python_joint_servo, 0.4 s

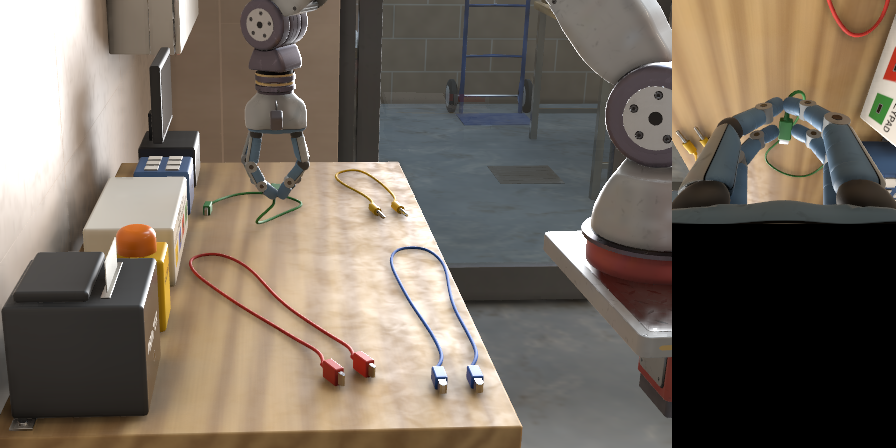R joints 36 37 101 0 43 -35, 750 -327 77, -1 1 -100, 100 -2 -1, 0, tips 18 -7 146, 18 6 145, -18 16 146, -18 -14 146. Torso joints 387. Base. Camera 846 1181 536, -12 -94 -32, -99 12 1
arm.servo_j([0.621, 0.646, 1.764, 0.007, 0.747, -0.602])
arm.gripper.move(0.000)
arm.move_thumb(0.018, -0.007, 0.146)
arm.move_index(0.018, 0.006, 0.145)
arm.move_middle(-0.018, 0.016, 0.146)
arm.move_ring(-0.018, -0.014, 0.146)
torso.move(0.387)
base.move(0.000, 0.000, 0.000)

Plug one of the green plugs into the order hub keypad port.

arm.servo_j([0.604, 0.660, 1.751, -0.014, 0.755, -1.217])
arm.move_thumb(0.018, -0.003, 0.144)
arm.move_index(0.018, 0.003, 0.145)
arm.move_middle(-0.018, 0.012, 0.145)
arm.move_ring(-0.018, -0.010, 0.145)
